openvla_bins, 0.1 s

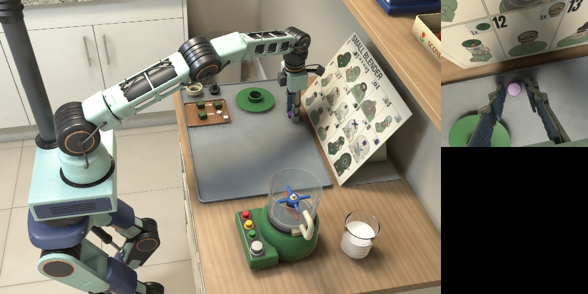R 245 -120 1633, 7 70 71, 23 68 -70, 40. Base. Camera 1080, 0 -72 -70

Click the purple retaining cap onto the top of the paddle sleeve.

128 128 128 128 128 128 0 128 128 128
